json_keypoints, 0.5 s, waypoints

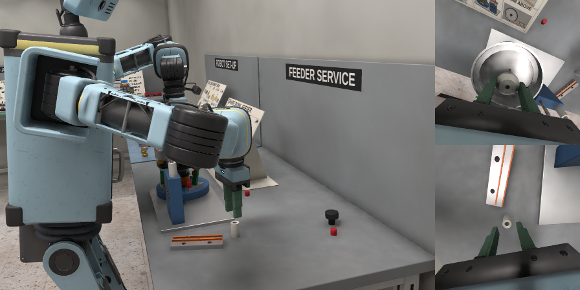R 359 -225 76, -1 0 -100, -15 99 0, 37. L 281 107 217, 0 0 -100, 15 -99 0, 46. Base. Camera 101 -1165 494, 23 94 -24, 97 -25 -6
{"right": {"points": [359.8, -224.8, 195.7, 363.3, -253.3, 75.7, 354.4, -196.6, 75.7]}, "left": {"points": [281.2, 107.5, 336.7, 286.1, 75.0, 216.7, 276.1, 140.0, 216.7]}, "base": [0.0, 0.0, 0.000]}

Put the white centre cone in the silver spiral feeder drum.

{"right": {"points": [359.9, -224.8, 195.7, 363.3, -253.4, 75.7, 354.5, -196.6, 75.7]}, "left": {"points": [281.7, 106.8, 324.0, 285.2, 79.9, 203.8, 276.7, 135.1, 204.2]}}
